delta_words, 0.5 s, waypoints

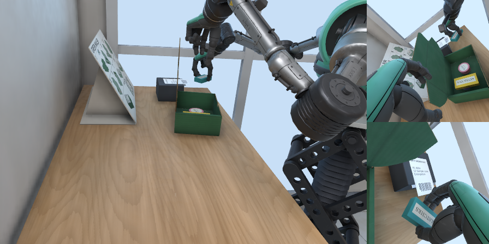R 110 332 1235, 14 98 17, -79 1 62, 35, tips 15 20 125, 23 69 126, 6 69 125, -10 43 56, -22 42 51. L 71 167 847, -5 98 17, 29 18 -94, 59, tips 15 -10 125, 24 -84 126, 7 -84 125, -10 -40 66, -21 -40 59. Base. Camera 454, 3 41 91, 100 -8 0

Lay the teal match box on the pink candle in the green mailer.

R left 24 down 8 near 139 ccw 20 tipright 1 close 15t501515497i499492498m499493497r500499501l500500500 L right 0 open 1t500500500i500499500m500500500r500500499l500500500 B500500500
